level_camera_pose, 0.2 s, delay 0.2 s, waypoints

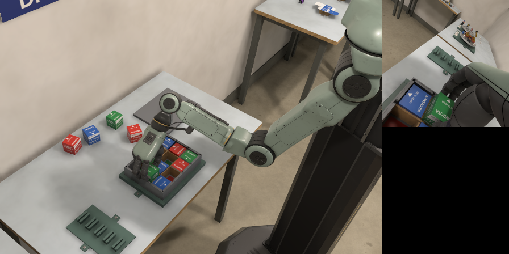R -48 1111 934, -1 100 -1, -60 -1 -80, 47, tips 19 22 149, 31 88 150, 8 88 150, -13 51 67. Base. Camera 1189, 6 69 73, 100 -9 0
R488778484499600499440499420047t500500500i500500500m500500500r500500500 B500500500

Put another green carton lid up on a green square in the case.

R488777484499600499440499420051t500497500i500503500m500503500r500499501
